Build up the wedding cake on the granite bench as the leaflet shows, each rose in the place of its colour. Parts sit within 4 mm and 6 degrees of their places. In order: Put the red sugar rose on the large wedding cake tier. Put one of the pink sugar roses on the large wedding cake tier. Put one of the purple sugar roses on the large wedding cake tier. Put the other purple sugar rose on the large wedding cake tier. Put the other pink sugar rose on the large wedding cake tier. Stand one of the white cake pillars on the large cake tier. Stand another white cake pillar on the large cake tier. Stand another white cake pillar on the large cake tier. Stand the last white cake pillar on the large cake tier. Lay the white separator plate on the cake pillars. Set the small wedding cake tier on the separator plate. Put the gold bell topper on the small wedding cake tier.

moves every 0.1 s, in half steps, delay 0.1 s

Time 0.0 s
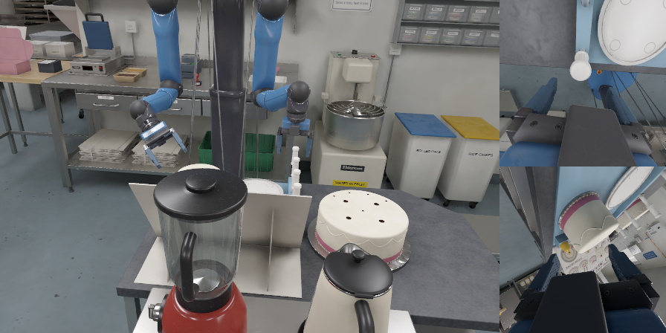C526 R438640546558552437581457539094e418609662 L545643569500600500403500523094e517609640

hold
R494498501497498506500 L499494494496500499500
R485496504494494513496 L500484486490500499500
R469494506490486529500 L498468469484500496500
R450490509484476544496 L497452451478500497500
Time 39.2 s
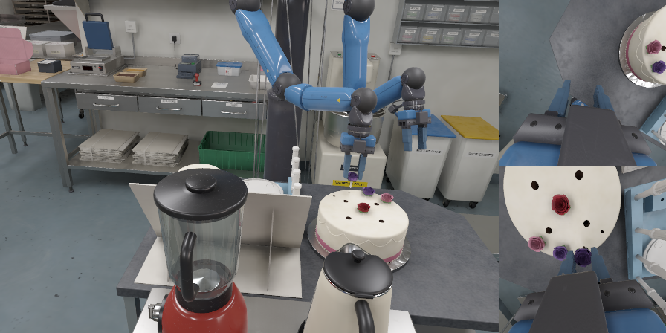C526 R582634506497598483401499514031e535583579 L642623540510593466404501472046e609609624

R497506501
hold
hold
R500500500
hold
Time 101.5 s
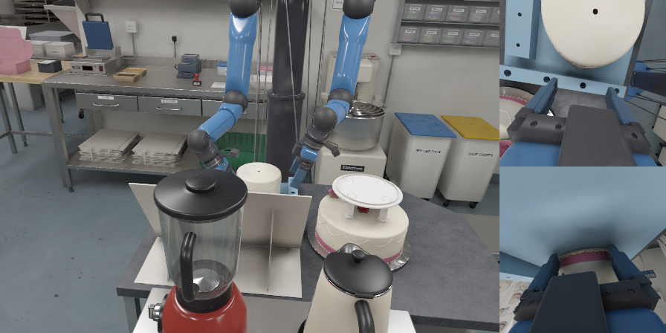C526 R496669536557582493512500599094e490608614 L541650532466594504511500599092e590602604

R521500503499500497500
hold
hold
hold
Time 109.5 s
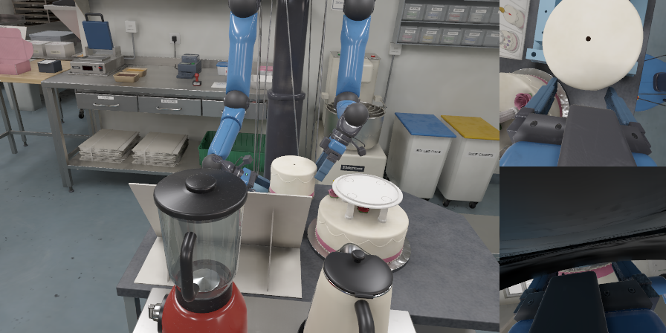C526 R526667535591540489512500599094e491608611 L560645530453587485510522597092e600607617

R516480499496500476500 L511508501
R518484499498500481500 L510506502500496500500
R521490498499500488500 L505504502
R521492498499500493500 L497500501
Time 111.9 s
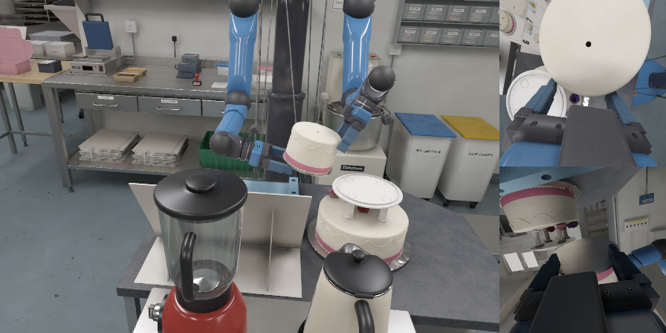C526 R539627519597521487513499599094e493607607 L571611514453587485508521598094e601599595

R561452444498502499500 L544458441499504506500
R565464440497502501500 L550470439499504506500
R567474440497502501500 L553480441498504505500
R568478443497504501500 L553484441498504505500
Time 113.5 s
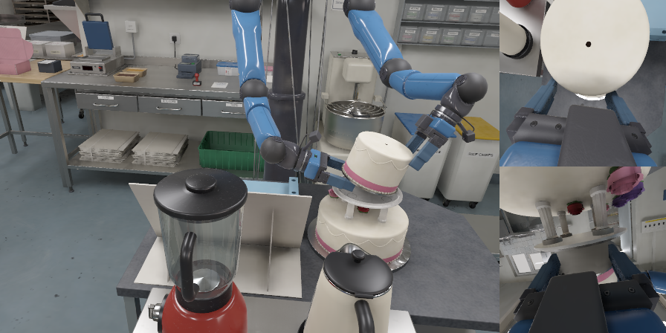C526 R575621483595525481520499598094e506587572 L607606476448585489514521597093e620564561

hold
R506486501 L493492506
R506490501 L493494506
R506492501497500497500 L493496506
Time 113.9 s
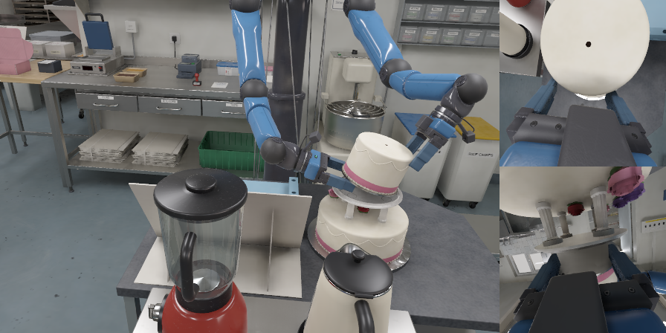C526 R575622483595525481520499598094e506587571 L607606476448585489514521597093e620564561

R506492501 L491498505499500502500
R506494501 L491500505
R504494502 L491500505
R502494501497502501500 L494498504
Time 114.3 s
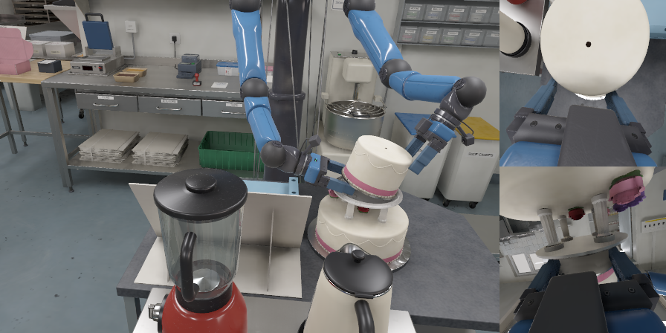C526 R575624483595524481520499598094e506586570 L607608476448585489514521597093e620565561

R497494501497502503500 L498496504
R495496502498500504500 L505496504
R493496501500500509500 L510496502
R491496500503500517500 L512496499
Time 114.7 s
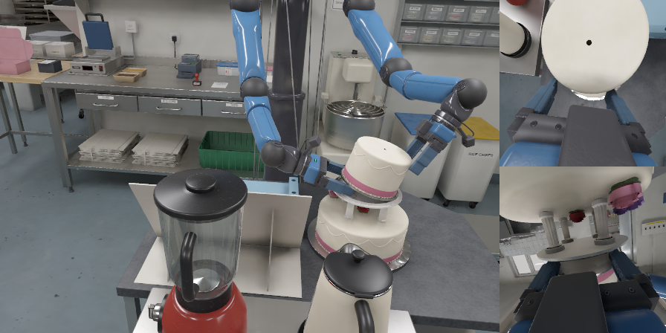C526 R575625483594527481520500598094e507586570 L608609476447584489514522597092e621564560

R488494503504500524500 L510496498
R483492503505500528500
R480490504505500533500
R482490505507500534500
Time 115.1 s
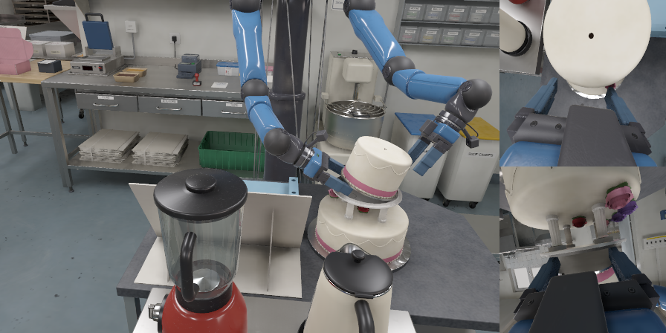C526 R573625483587546483520500598094e507587572 L610609475447584489514521597092e622562560

R482490505507502534500
R483496503505502533500
R483502503505500533500
R483504503506502529500
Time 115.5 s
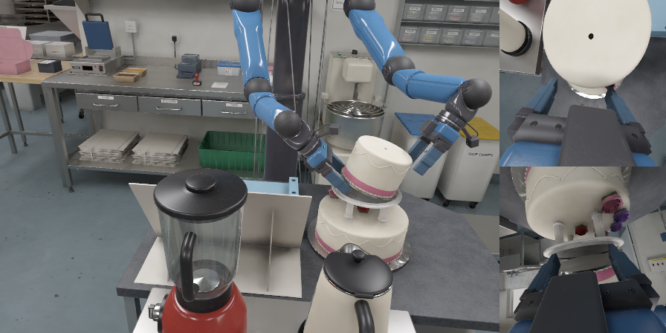C526 R571625484572568485520500598094e510586571 L610609475447584489514522597092e622562560

R483506503505502527500
R485506504505500527500
R493498501503498521500
R494506504503500517500
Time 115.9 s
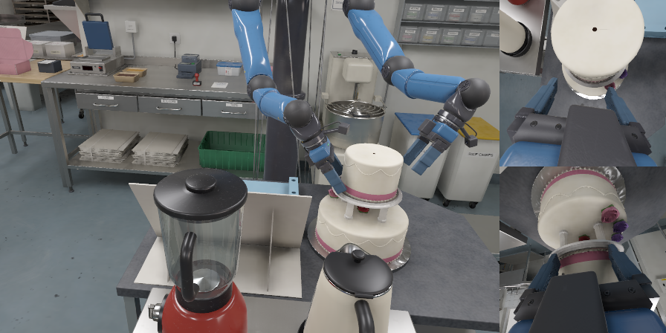C526 R567625484557581488520500598094e513583569 L609608475447584489514522597092e622562560

R498508505503500512500
R496506505
R490504502
R480500504
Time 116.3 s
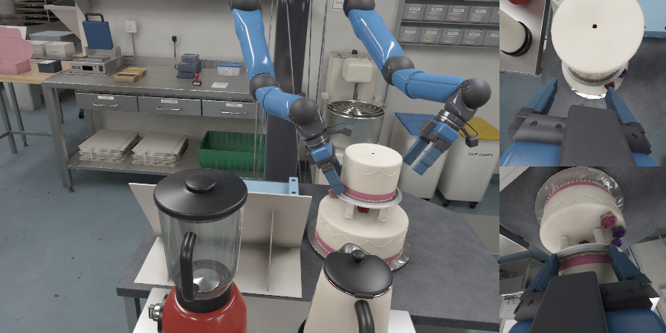C526 R567627485551585489520500598094e514582568 L610609476447584489514522597092e622562560

R473494507
R458484510
R451474511499500497500
R460476510
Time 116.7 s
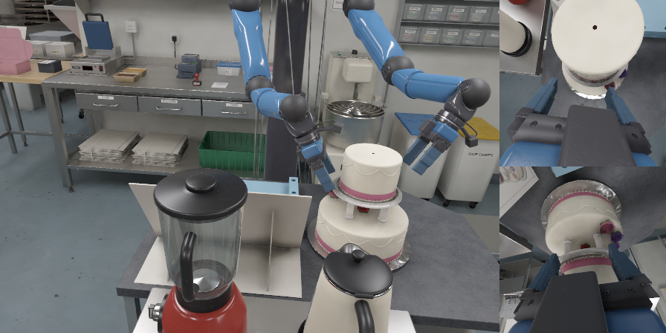C526 R559624486551585489520500598094e511584569 L609608476447584489514522597092e622562560

R474484508
R488490503
hold
hold
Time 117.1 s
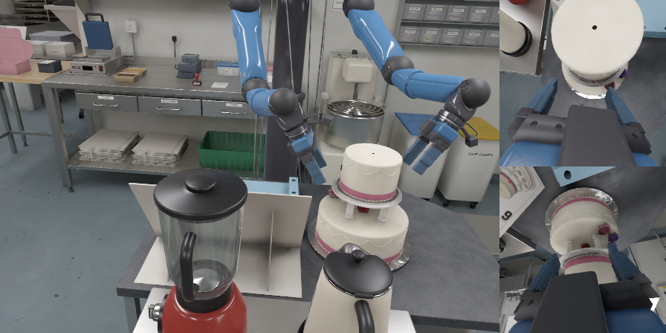C526 R554621487552585489520501598094e508587571 L609608476447584489514522597092e622562560

hold
R486502502498498504500 L504502511503492499500
R467504505492492507496 L512504523508482497496
R440510510485484513500 L521510545517466492500
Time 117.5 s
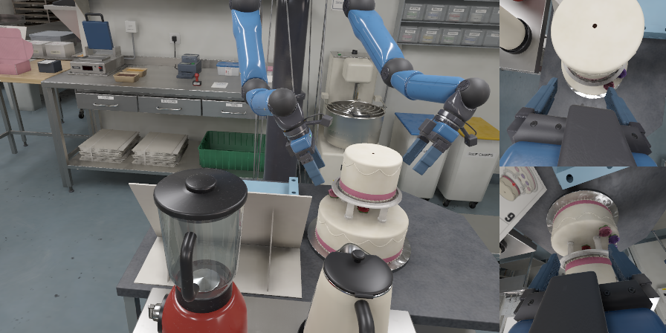C526 R552622487550586489519502598094e508587571 L610609477448585488510520598092e622564561

R419514514480480520492 L529514562520450489492
R402516517478476523500 L535518573520440489500
R395516518479472526497 L537518578522434490487
R393518517481472527500 L539520579520430489500
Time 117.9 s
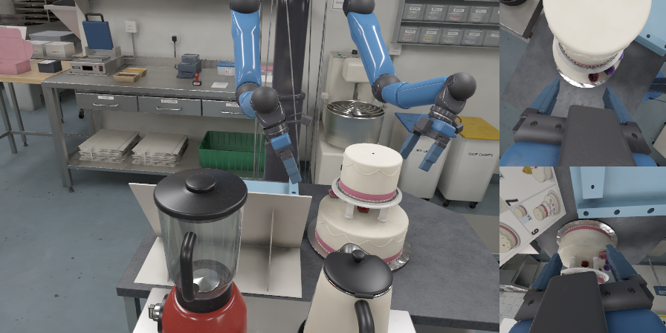C526 R533625490539590483500519598083e502592577 L617612491461590482472506596079e621581573

R391520516481472527496 L539520577518428490495
R391520516480470528500 L539520577514428493500
R392518515481468531496 L540520580511426494495
R391516516483468532500 L540520582507426494500
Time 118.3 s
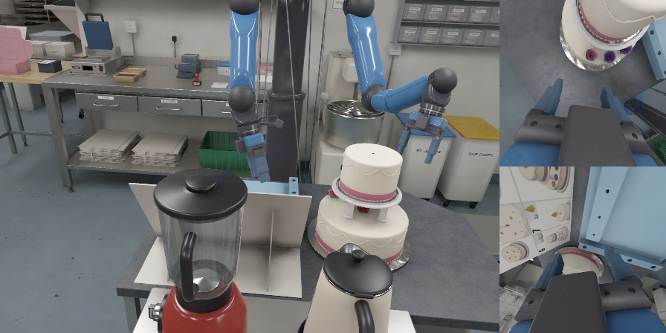C526 R509630494525594476473530591075e496597584 L626616508478595476425499566069e618594589

R391516516485470533497 L540518582504426495496
R391518516487470534500 L540518580501426498500
R391518516487468534495 L539518577496428498496
R392518515489468534500 L537516572494432499500
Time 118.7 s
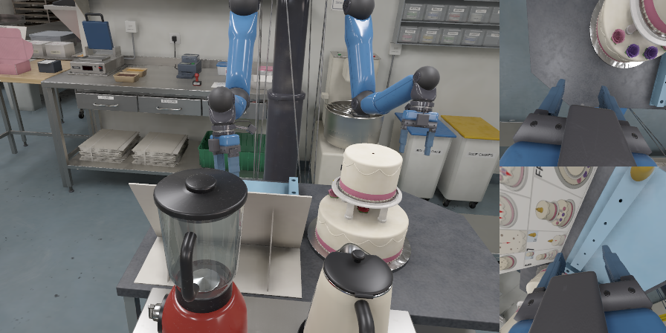C526 R484634498507595469444529578067e491601591 L635620526496595469401501515061e615604607

R390516516489466539495 L534514566494440499500
R390516516490462546500 L524512548496458500500
R392520515494460548500 L514508528496474500500
R402520512497470536500 L506504511498488499500
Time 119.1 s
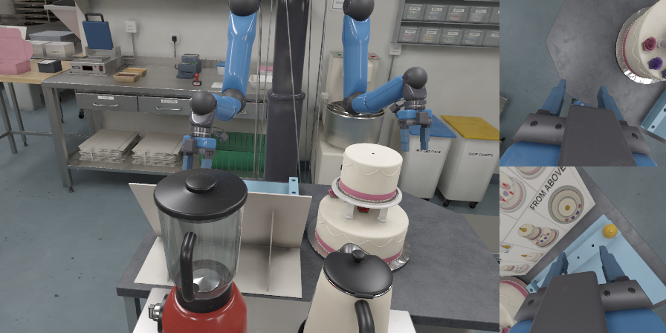C526 R460638502488592461418513556062e488603598 L641623539508594466403500476061e610608622

R415520512496484523500 L503500503500496500500
R444522507499492513500
R474520504499496506500
R491510500
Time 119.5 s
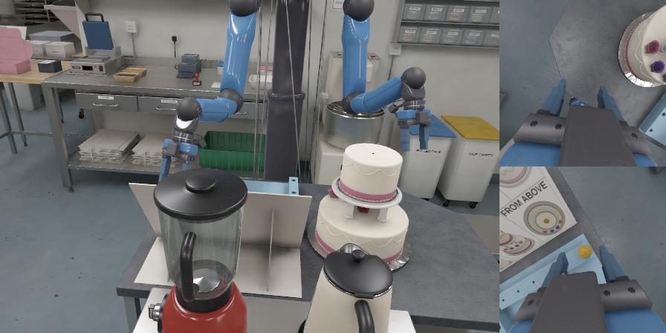C526 R444642504479588458411500545062e485604602 L642623540510593465404500472061e610609624

R499504502 L500500500
hold
hold
hold
R502510495
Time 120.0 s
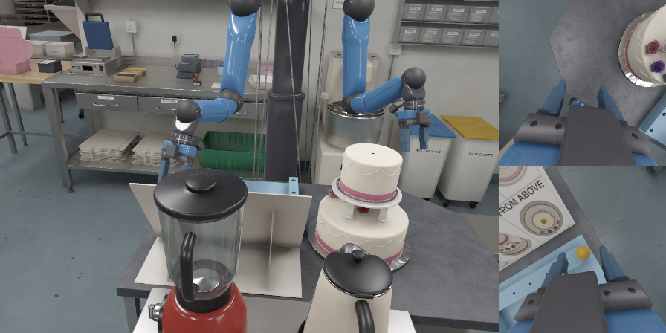C526 R443643504479588458411500545062e485605602 L642623540510593466404500472061e610609624

R504520491
R503532493
R502542496
R502548501
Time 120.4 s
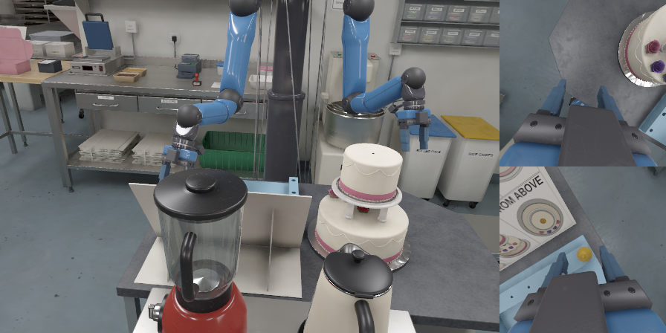C526 R444648502479588458411500545062e485604602 L641623540510593466404500472061e610609624

R502546501
R500538500
R500526500
R499512502
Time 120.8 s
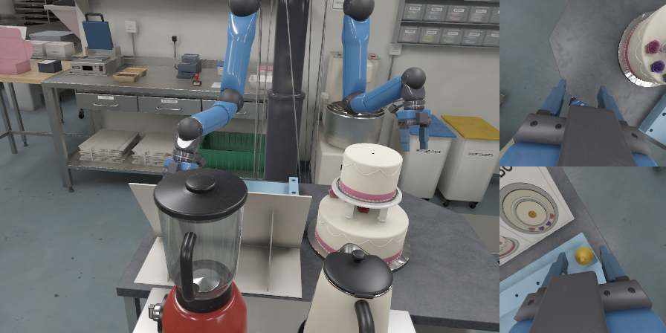C526 R444658502479588458411500545062e485604602 L641623540510593466404500472061e610609624

hold
hold
R502500501500500500460
R500500500500500500460
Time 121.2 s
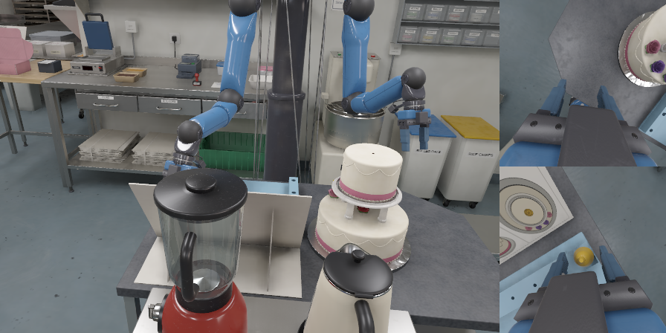C526 R444660502479588458411500545062e485604602 L641623540510593466404500472061e610609624

R500502500500500500460
R500500500500500500466
R500500500
hold
